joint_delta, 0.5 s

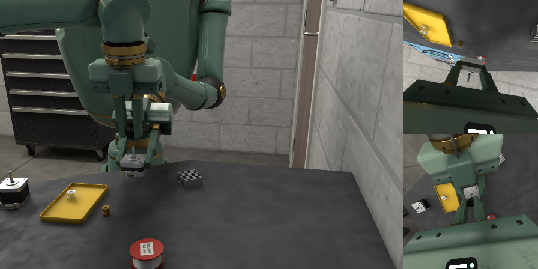R joints 87 30 -82 93 122 -114 128, 501 -131 141, -6 2 -100, 49 87 -1, 15. L joints 26 -8 -49 97 9 -75 45, 497 -127 81, 71 -41 -57, 50 87 -1, 42. Torso joints 313. Camera 1116 -278 358, -85 39 -34, 42 91 0

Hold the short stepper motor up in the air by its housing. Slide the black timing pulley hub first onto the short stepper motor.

R490497500495487508492485 L497495498499492496505490
